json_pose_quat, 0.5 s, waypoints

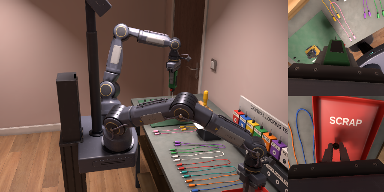R 543 -534 47, 0 0 -100, 17 -99 0, 16. L 449 185 312, 0 0 -100, -64 -77 0, 42. Base. Camera -77 -1324 830, 21 91 -36, 98 -22 1
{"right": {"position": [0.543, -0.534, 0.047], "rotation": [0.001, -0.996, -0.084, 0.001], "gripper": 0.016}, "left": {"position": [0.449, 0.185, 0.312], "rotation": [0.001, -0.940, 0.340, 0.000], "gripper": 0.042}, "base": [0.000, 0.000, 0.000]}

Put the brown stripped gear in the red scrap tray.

{"right": {"position": [0.542, -0.534, 0.019], "rotation": [-0.002, -0.996, -0.084, -0.001], "gripper": 0.036}, "left": {"rotation": [0.001, -0.940, 0.340, -0.001], "gripper": 0.032}}
